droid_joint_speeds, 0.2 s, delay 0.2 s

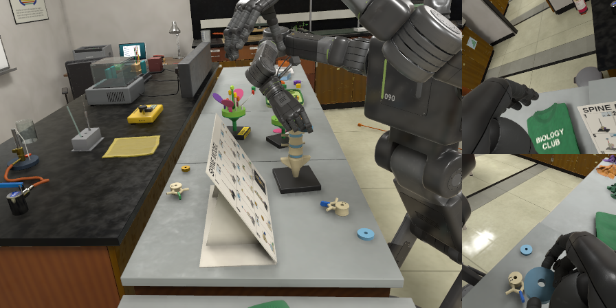R joints 109 70 -114 125 135 -59 -28, 251 -170 242, -48 13 -87, 25 97 0, 23, tips 17 21 106, 17 73 108, 6 45 63, -10 43 56, -22 42 51. L joints 109 6 -58 73 62 -111 57, 500 -5 522, 0 0 -100, -100 0 0, 96, tips 15 12 123, 21 -106 124, 4 -106 125, -13 -107 122, -28 -104 102. Torso joints 387. Base. Camera 868 685 638, -36 -84 -40, -90 42 -7

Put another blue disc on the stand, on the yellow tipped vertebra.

[0.24, 0.52, 0.28, -0.17, 0.10, -0.68, 0.12, 0.92, 0.000, 0.000, 0.000, 0.000, 0.000, 0.000, 0.000, 0.000, 0.000, 0.000, 0.000, 0.000, 0.000, 0.000, 0.000, 0.00, 0.00, 0.00, 0.00, 0.00, 0.00, 0.00, 0.00, 0.000, 0.000, 0.000, 0.000, 0.000, 0.000, 0.000, 0.000, 0.000, 0.000, 0.000, 0.000, 0.000, 0.000, 0.000, 0.000, 0.000, 0.000, 0.00]
